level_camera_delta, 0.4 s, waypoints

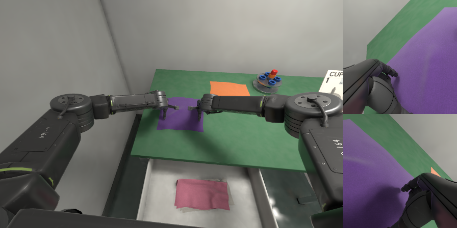R 153 571 486, 0 100 1, 7 -1 100, 60, tips 12 -10 103, 12 87 104, 5 37 62, -8 34 56, -18 33 50. L -34 570 498, -1 100 0, -7 0 -100, 61, tips 13 11 103, 13 -89 104, 5 -36 63, -8 -33 56, -18 -33 50. Base. Head 5 50. Camera 1440, 0 77 64, 100 0 0

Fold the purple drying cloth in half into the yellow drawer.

R501507508501500500501t500500500i500502500m500500500r500500500l500500501 L501507508501500500500t500500500i500500500m500500500r500500500l500500500 B500500500
